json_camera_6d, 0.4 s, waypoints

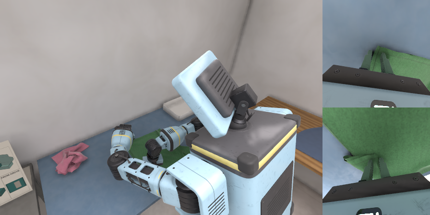R -54 385 1003, -6 83 55, 97 -9 24, 19. L -246 266 1169, -13 62 77, 80 -39 45, 25. Base. Camera 911, 2 -82 -57
{"right": {"position": [-0.054, 0.385, 1.003], "rotation": [-0.253, -0.549, 0.796, 0.966, -0.093, 0.242], "gripper": 0.019}, "left": {"position": [-0.246, 0.266, 1.169], "rotation": [-0.586, -0.676, 0.448, 0.800, -0.392, 0.454], "gripper": 0.025}, "base": [0.000, 0.000, 0.000]}

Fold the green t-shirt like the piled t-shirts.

{"right": {"position": [-0.059, 0.386, 1.002], "rotation": [-0.253, -0.549, 0.797, 0.966, -0.093, 0.243], "gripper": 0.018}, "left": {"position": [-0.240, 0.265, 1.174], "rotation": [-0.585, -0.675, 0.450, 0.802, -0.397, 0.447], "gripper": 0.017}, "base": [0.000, 0.000, 0.000]}
